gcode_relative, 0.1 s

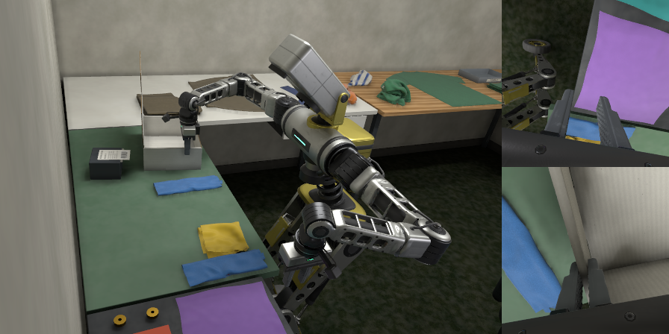R 373 -386 87, 0 0 -100, -17 -99 0, 9. L 330 423 164, 0 -17 -99, 100 -1 0, 31. Base. Camera 790 1038 895, -38 -78 -50, -92 38 11

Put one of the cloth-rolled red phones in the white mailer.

T1 G91 G1 X-0.5 Y-1.5 Z0.0 A0.0 B0.0 C0.0 S6.6
